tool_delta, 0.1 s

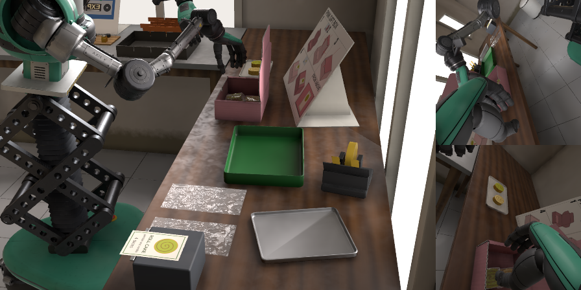R 22 604 1729, 12 99 -5, 59 -4 80, 47, tips 15 16 124, 21 78 125, 4 78 125, -12 78 121, -27 80 110. L -104 569 1918, 32 94 -8, 5 7 100, 25, tips 15 -27 124, 21 -66 125, 4 -66 125, -12 -67 122, -27 -69 109. Base. Camera 1481, -1 46 89, 100 2 0

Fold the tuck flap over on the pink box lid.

R499500500500500500501t500499500i500500500m500499500r500500500l500500500 L500499500500500500499t500500500i500500500m500500500l500499500 B496542460
